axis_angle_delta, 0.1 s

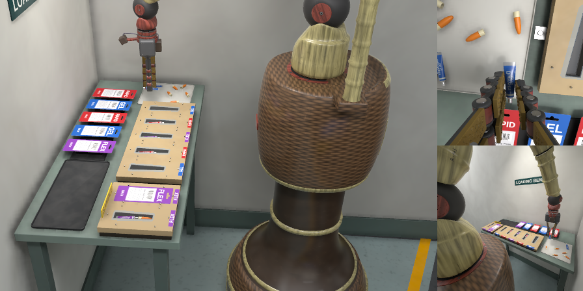R 568 -215 72, 0 0 -100, -10 99 0, 14. Camera 339 1397 871, -1 -84 -54, -100 -1 3

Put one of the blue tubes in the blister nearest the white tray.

position: -0.5 1.0 0.6; rotation: 0.00 0.00 1.00 17.0; gripper: 1.2
